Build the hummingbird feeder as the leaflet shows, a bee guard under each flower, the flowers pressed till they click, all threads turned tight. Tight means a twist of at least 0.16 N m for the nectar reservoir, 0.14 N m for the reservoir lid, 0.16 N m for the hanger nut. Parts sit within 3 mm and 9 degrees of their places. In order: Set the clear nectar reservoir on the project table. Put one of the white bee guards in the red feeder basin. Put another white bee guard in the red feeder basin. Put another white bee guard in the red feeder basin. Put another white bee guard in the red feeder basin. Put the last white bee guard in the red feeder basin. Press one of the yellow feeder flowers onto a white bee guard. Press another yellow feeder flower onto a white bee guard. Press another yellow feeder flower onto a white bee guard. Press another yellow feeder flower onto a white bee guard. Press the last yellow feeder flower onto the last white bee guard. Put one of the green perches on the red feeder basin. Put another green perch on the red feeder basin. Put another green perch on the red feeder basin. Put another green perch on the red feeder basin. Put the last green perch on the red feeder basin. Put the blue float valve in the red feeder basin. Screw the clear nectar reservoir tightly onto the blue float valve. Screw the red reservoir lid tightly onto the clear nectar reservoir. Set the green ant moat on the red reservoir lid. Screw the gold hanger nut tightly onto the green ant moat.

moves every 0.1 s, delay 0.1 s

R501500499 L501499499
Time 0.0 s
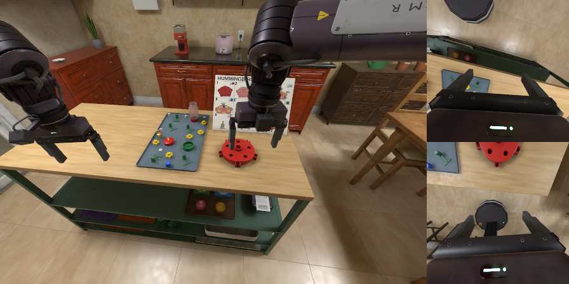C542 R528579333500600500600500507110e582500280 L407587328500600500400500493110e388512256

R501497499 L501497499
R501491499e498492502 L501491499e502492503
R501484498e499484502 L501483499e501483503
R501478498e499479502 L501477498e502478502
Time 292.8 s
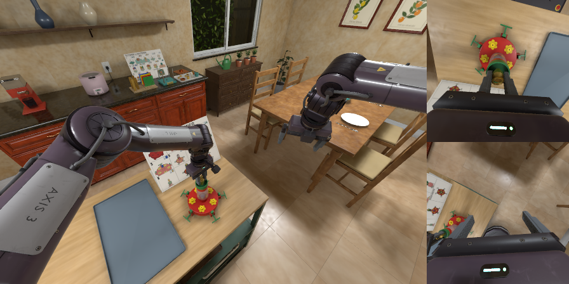C542 R576600358510596528594500467110e609523277 L486655357500600500423500436025e447545302

hold
hold
L499499498500500500500
hold
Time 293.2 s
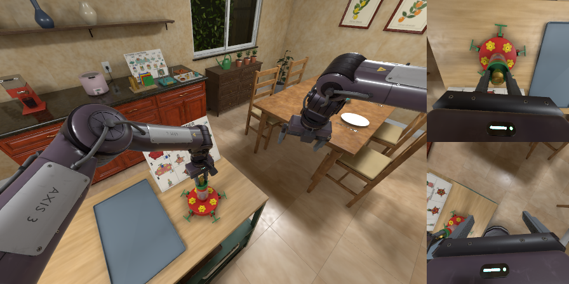C542 R576600357510596528594500467110e609523276 L486655356500600500417500444035e448544302

hold
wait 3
L499500499
hold
hold
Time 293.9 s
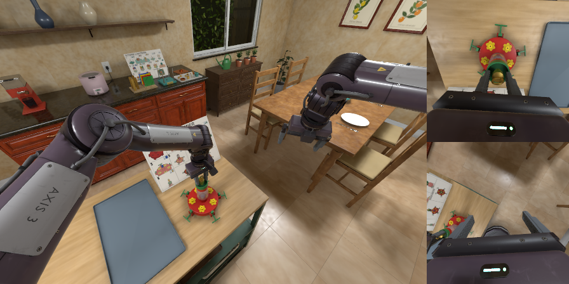C542 R576600357510596528594500467110e609523276 L486655357500600500417500444035e448544302

hold
L499499499500491500500
L499499499500479500500
L498499498500465500500
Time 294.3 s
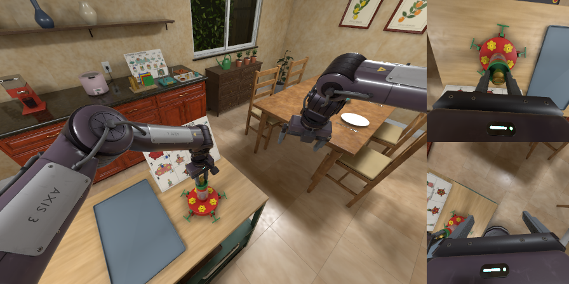C542 R576600357510596528594500467110e609523276 L486655357500600500423500436035e448545302

L499499498500453500500
L499499498500447500500
L498499498500445500500
L498499498500445500500
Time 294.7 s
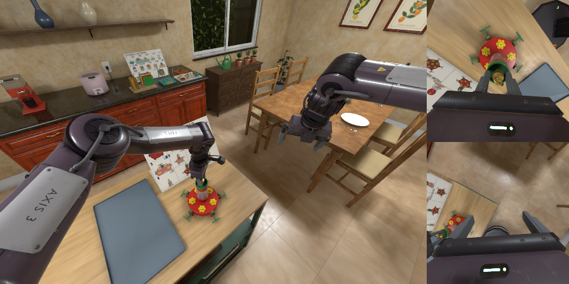C542 R576600357510596528594500467110e609523276 L486655357500600500485500401035e445550302

L499500498500445500500
L499500498500445500500
L499499498500445500500
L499499498500445501500
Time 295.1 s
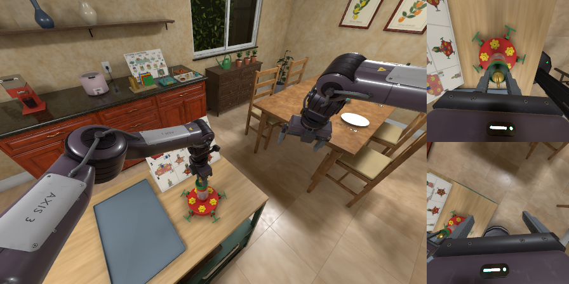C542 R576600357510596528594500467110e609523276 L486655357500600500565500424035e442556303

L499500498500445501500
L499500498501446500500e502507499
L498499498501446500500e502501500
L499498498500445500500e506502500
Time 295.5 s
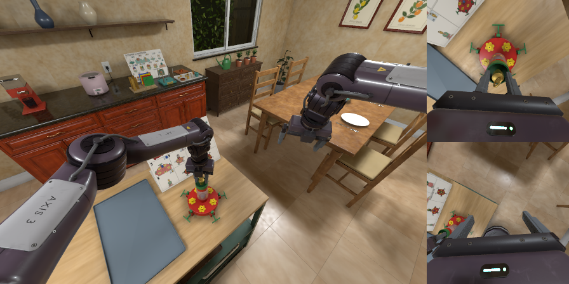C542 R576601357510596528594500467110e609523276 L486655357500600500600500498035e441561302

L499499498500445500500e507501500
L499499498500445500500e506501500
L499499498500445500500e506502500
L499500498500445500500e505502499
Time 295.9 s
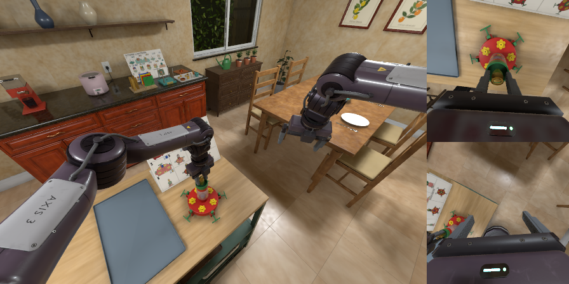C542 R576600357510596528594500467110e609523276 L486655357500600500568500573035e442560302

L499499498501445500500e504502500
L499499497500445500500e504501499
L499499497500445500500e506501500
L499499498500445500500e505501499
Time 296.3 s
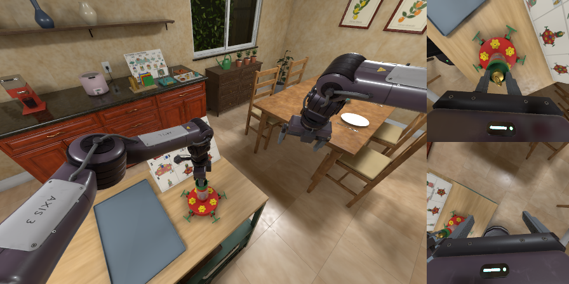C542 R576601357510596528594500467110e609523276 L486655357500600500490500599035e441561302

L499499498500445500500e506502500
L498499498500445500500e505502500
L499500498500445500500e505501499
L499499498500445500500e505502499
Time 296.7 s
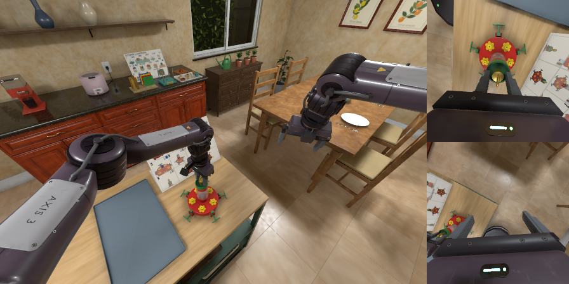C542 R576601357510596528594500467110e609523276 L486655357500600500419500558035e442561302

L499499498500446500500e505503499
L498499498501451500500
L499500498501460500485
L498499498500475500500
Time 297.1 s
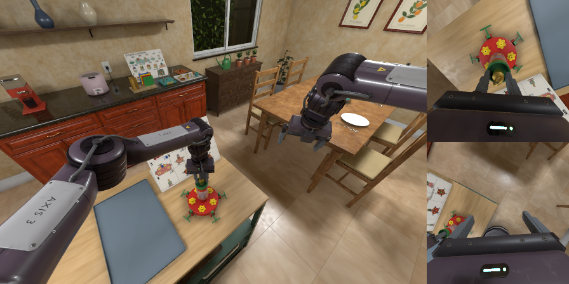C542 R576600357510596528594500467110e609523276 L486655357500600500401500485035e441561302

L498499498500489500500
hold
L499499498
hold
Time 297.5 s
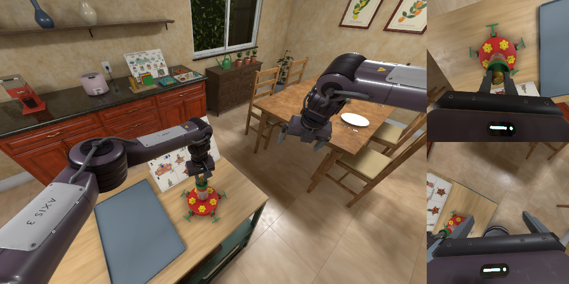C542 R576600357510596528594500467110e609523276 L486655357499600500405500469025e441563302

hold
L499500498500510499493
L499501498500521499504
L500501498500535499500e507492501
L500502498500548499500
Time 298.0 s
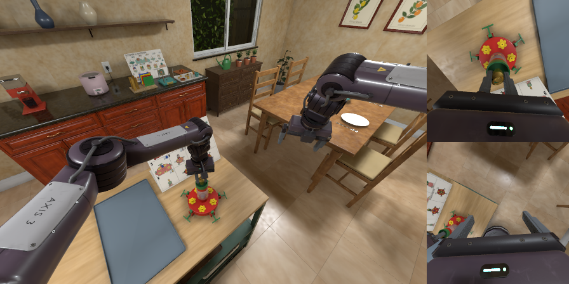C542 R576600357510596528594500467110e609523276 L486655357500600500400500491025e441563302

L500502498500554499500
L500502498500555499500
L500502498500555499500e508490500
L500502497501555499500
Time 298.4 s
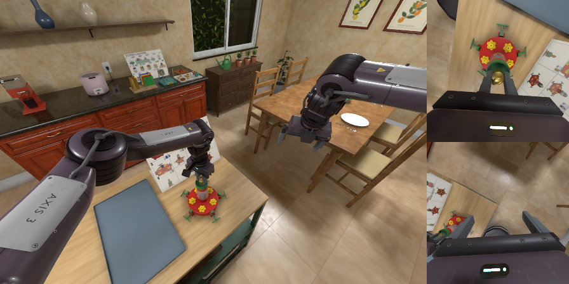C542 R576601358510596528594500467110e609523277 L486655357501600500425500566025e442558303

L499502497501556499500
L499502498500556500500
L499502497500555500500e507498501
L499502497500556500500e505503501
